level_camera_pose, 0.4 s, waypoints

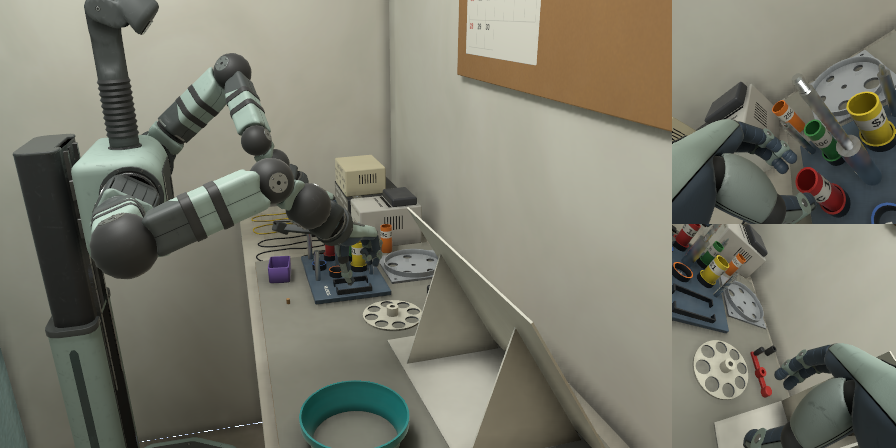R 25 442 956, 16 98 11, 64 -19 75, 51, tips 13 7 105, 20 71 106, 6 71 105, -8 34 55. L -44 505 1350, 14 98 -13, -85 6 -52, 30, tips 12 -18 104, 20 -61 105, 5 -61 105, -8 -35 48. Base. Camera 620, -2 35 94, 100 5 0
R506611489516598511564481575051t500500500i500500500m500500500r500500500 L489626587514598487415506448030t500500500i500500500m500500500r500500500 B500500500

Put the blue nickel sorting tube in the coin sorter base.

R512613465516599504570486571051 L484612601506600495405504468044t500507500i500494500m500493500r500501507
